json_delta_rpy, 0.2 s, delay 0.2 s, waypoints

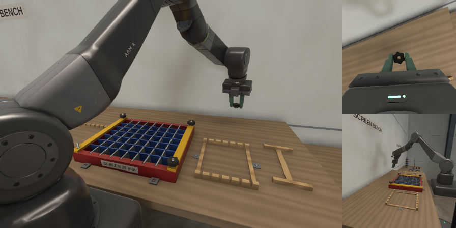R 713 -338 107, 35 -10 -93, -26 -97 0, 31. Base. Camera -61 -279 345, 88 30 -36, 31 -95 -2

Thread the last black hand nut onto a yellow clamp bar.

{"arm": {"position": {"x": -80.2, "y": 103.6, "z": -0.6}, "rotation": {"roll": 0.5, "pitch": 0.3, "yaw": 41.1}, "grip": 0.20}, "base": {"forward": 0.0, "left": -0.2, "turn_left": 0.0}}
